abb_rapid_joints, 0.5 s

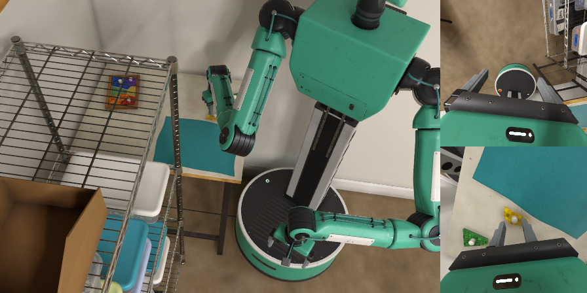R joints 49 -10 134 126 -27 -84 157, 101 -448 49, 0 0 -100, 91 -40 0, 36. L joints 45 29 -61 100 52 -98 58, 542 125 166, 0 0 -100, 0 -100 0, 110. Torso joints 826. Base. Camera 1135 204 1416, -52 -31 -80, -57 82 5
T_ROB_R: MoveAbsJ [48.9,-10.3,134.0,126.2,-27.5,-84.0,156.7], vmax, fine, tool0;
T_ROB_R: g_MoveTo 36.0;
T_ROB_L: MoveAbsJ [44.5,28.9,-61.3,99.5,52.0,-97.9,57.7], vmax, fine, tool0;
T_ROB_L: g_MoveTo 110.0;
Set_torso [825.9];
Set_base [0.0,0.0,0.0];

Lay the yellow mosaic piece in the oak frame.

T_ROB_R: MoveAbsJ [48.1,-10.2,135.1,122.4,-26.5,-80.8,157.5], vmax, fine, tool0;
T_ROB_R: g_MoveTo 14.9;
